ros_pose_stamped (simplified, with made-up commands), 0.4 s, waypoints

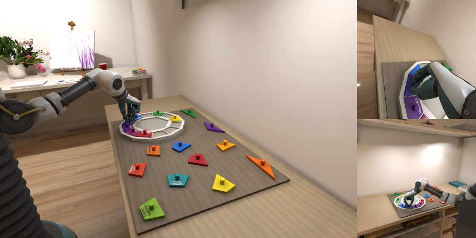R 544 -281 48, -2 4 -100, 98 22 -1, 5, tips 15 37 125, 24 58 125, 6 57 125, -10 40 64, -21 39 58. Base. Camera -28 -959 407, 75 53 -39, 56 -83 -3
pose: {position: {x: 0.5442, y: -0.2807, z: 0.0480}, orientation: {x: -0.624, y: -0.781, z: -0.011, w: 0.019}}
gripper: {position: 0.0054}
thumb: {thumb_x: 0.0152, thumb_y: 0.0372, thumb_z: 0.1245}
index: {index_x: 0.0242, index_y: 0.0582, index_z: 0.1252}
middle: {middle_x: 0.0064, middle_y: 0.0571, middle_z: 0.1253}
ring: {ring_x: -0.0095, ring_y: 0.0402, ring_z: 0.0640}
little: {little_x: -0.0211, little_y: 0.0392, little_z: 0.0576}
base: {forward: 0.0000, left: 0.0000, turn_left: 0.000}

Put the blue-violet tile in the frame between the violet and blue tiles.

pose: {position: {x: 0.5433, y: -0.2795, z: 0.0461}, orientation: {x: -0.624, y: -0.781, z: 0.000, w: -0.003}}
gripper: {position: 0.0016}
thumb: {thumb_x: 0.0152, thumb_y: 0.0407, thumb_z: 0.1234}
index: {index_x: 0.0237, index_y: 0.0575, index_z: 0.1256}
middle: {middle_x: 0.0063, middle_y: 0.0568, middle_z: 0.1256}
ring: {ring_x: -0.0096, ring_y: 0.0404, ring_z: 0.0640}
little: {little_x: -0.0209, little_y: 0.0391, little_z: 0.0574}
base: {forward: 0.0000, left: -0.0001, turn_left: 0.000}
